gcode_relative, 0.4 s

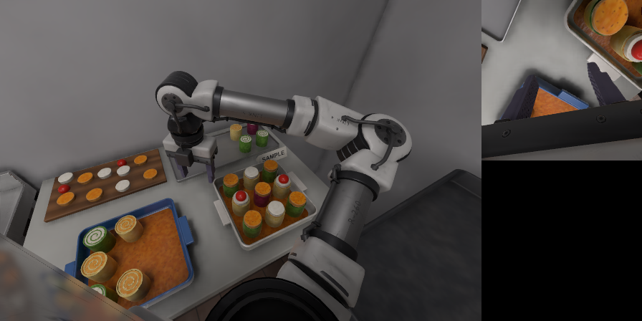R 508 260 125, -1 0 -100, 13 -99 0, 66. Base. Head 22 45. Camera 245 30 509, 66 26 -71, 37 -93 0

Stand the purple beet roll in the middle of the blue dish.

G91 G1 X91.7 Y-5.7 Z-1.1 A0.0 B0.2 C-1.0 S66.3
